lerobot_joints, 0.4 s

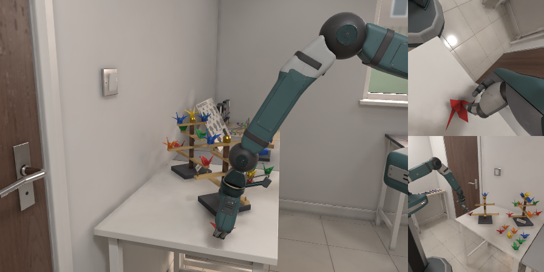R joints -58 61 91 12 -95, 387 465 45, 65 -8 -75, -63 49 -60, 9, tips 15 30 124, 15 64 126, 7 43 74. Torso joints 715. Base. Camera -357 780 506, 92 -31 -23, -32 -95 3
{"j1.pos": -58.4, "j2.pos": 61.2, "j3.pos": 90.8, "j4.pos": 12.2, "j5.pos": -95.4, "grip.pos": 10, "thumb_x.pos": 15.1, "thumb_y.pos": 29.6, "thumb_z.pos": 124.1, "index_x.pos": 15.1, "index_y.pos": 64.3, "index_z.pos": 125.7, "middle_x.pos": 6.7, "middle_y.pos": 43.5, "middle_z.pos": 74.2, "t1.pos": 715.5, "forward.pos": 0.0, "left.pos": 0.0, "turn_left.pos": 0.0}

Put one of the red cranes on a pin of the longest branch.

{"j1.pos": -57.1, "j2.pos": 64.0, "j3.pos": 88.2, "j4.pos": 11.5, "j5.pos": -95.8, "grip.pos": 10, "thumb_x.pos": 15.0, "thumb_y.pos": 28.8, "thumb_z.pos": 124.1, "index_x.pos": 15.1, "index_y.pos": 64.5, "index_z.pos": 125.7, "middle_x.pos": 6.6, "middle_y.pos": 43.6, "middle_z.pos": 73.6, "t1.pos": 715.5, "forward.pos": -0.1, "left.pos": 0.0, "turn_left.pos": 0.0}
